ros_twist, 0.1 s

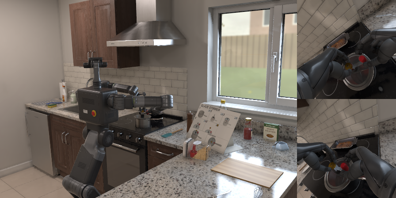R 514 -45 151, -6 88 -47, 100 7 0, 35, tips 14 22 124, 24 72 126, 7 72 125, -10 40 66, -21 39 60. L 502 17 164, 0 0 -100, -99 -14 0, 19, tips 15 -29 124, 24 -63 126, 6 -64 125, -10 -40 65, -21 -39 59. Base. Camera -1311 -1638 744, 74 64 -19, 65 -76 -3

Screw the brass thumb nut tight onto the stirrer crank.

right_twist: {linear: {x: 0.000, y: 0.000, z: 0.000}, angular: {x: 0.00, y: 0.00, z: 0.00}}
right_gripper: {position: 0.034}
right_thumb: {thumb_x: 0.000, thumb_y: 0.000, thumb_z: 0.000}
right_index: {index_x: 0.000, index_y: 0.000, index_z: 0.000}
right_middle: {middle_x: 0.000, middle_y: 0.000, middle_z: 0.000}
right_ring: {ring_x: 0.000, ring_y: 0.000, ring_z: 0.000}
right_little: {little_x: 0.000, little_y: 0.000, little_z: 0.000}
left_twist: {linear: {x: 0.000, y: 0.000, z: 0.000}, angular: {x: -0.07, y: -0.04, z: -0.87}}
left_gripper: {position: 0.003}
left_thumb: {thumb_x: 0.000, thumb_y: 0.000, thumb_z: 0.000}
left_index: {index_x: 0.000, index_y: 0.000, index_z: 0.000}
left_middle: {middle_x: 0.000, middle_y: 0.000, middle_z: 0.000}
left_ring: {ring_x: 0.000, ring_y: 0.000, ring_z: 0.000}
left_little: {little_x: 0.001, little_y: -0.010, little_z: -0.011}
cmd_vel: {linear: {x: 0.000, y: 0.000}, angular: {z: 0.00}}
